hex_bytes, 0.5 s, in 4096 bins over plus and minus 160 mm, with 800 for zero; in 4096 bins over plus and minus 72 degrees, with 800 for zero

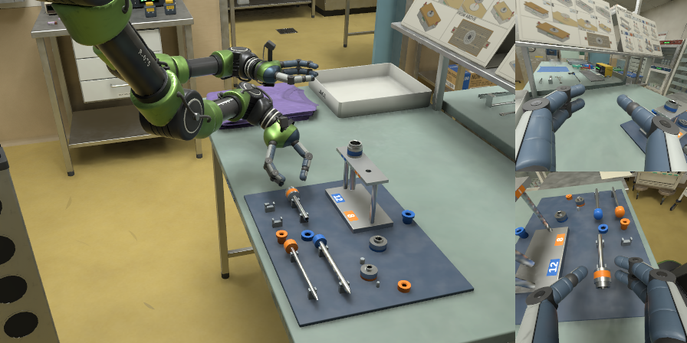R 67 657 1114, 19 62 -77, -97 0 -24, 38, tips 0 -28 145, 12 27 147, -12 27 147. L 132 493 1383, 97 0 -24, -24 0 -97, 45, tips 0 32 145, 12 -31 146, -12 -31 146. Base. Camera 735, -1 50 87, 100 2 0

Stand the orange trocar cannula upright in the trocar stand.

6A97EB9198057F8805B6D8008218038007E78008007E6800800800800800800800A36800800800800800800800800800800800800
